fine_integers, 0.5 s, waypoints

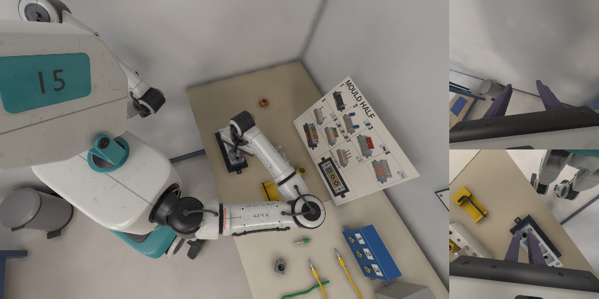R 358 -228 964, 0 -1 -100, -4 100 -1, 18. L 274 227 1066, 1 73 -69, 96 -21 -20, 67. Base. Camera 34 -355 1780, 36 21 -91, 52 -85 1
35752,-22821,96418,-578,31395,-111,1848,27426,22712,106599,-19512,-14337,-6337,6667,0,0,0

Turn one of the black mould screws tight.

35685,-22693,96339,-8549,30198,-51,48,27406,22733,106614,-19539,-14279,-6359,6667,41,14,6
